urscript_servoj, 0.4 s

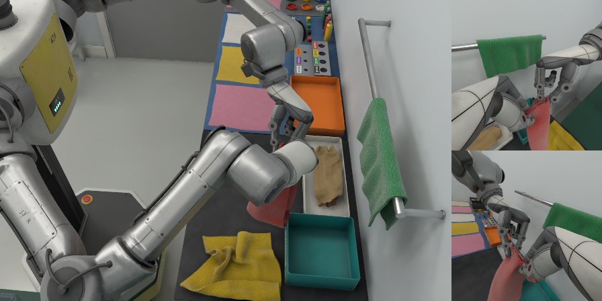R joints 54 58 -26 102 92 -69 15, 687 -218 337, -9 38 -92, 80 58 16, 0, tips 17 39 135, 18 56 136, 7 49 68, -11 47 60. L joints 92 31 -75 69 -87 43 -130, 687 -167 330, -18 -51 -84, -94 33 0, 0, tips 16 -38 135, 18 -56 136, 7 -49 68, -11 -47 60. Torso joints 702. Base. Camera 608 -766 1036, -5 64 -77, 100 7 0
servoj([0.9408, 1.0195, -0.4547, 1.7743, 1.6025, -1.1984, 0.2680]) # right
rq_move(255) # right
set_thumb([0.017, 0.039, 0.135]) # right
set_index([0.018, 0.056, 0.136]) # right
set_middle([0.007, 0.049, 0.068]) # right
set_ring([-0.011, 0.047, 0.060]) # right
servoj([1.6071, 0.5339, -1.3044, 1.2130, -1.5138, 0.7588, -2.2671]) # left
rq_move(255) # left
set_thumb([0.016, -0.038, 0.135]) # left
set_index([0.018, -0.056, 0.136]) # left
set_middle([0.007, -0.049, 0.068]) # left
set_ring([-0.011, -0.047, 0.060]) # left
set_torso([0.702])
set_base([0.000, 0.000, 0.0000])

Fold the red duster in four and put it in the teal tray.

servoj([0.9247, 1.0548, -0.4885, 1.8660, 1.4481, -1.1734, 0.5663]) # right
set_thumb([0.020, 0.065, 0.125]) # right
set_index([0.022, 0.032, 0.125]) # right
set_middle([0.007, 0.048, 0.068]) # right
set_ring([-0.011, 0.046, 0.061]) # right
servoj([1.6818, 0.5424, -1.3701, 1.2588, -1.6187, 0.7875, -2.0452]) # left
set_thumb([0.019, -0.059, 0.128]) # left
set_index([0.021, -0.036, 0.127]) # left
set_middle([0.007, -0.048, 0.068]) # left
set_base([0.000, 0.000, -0.0003])
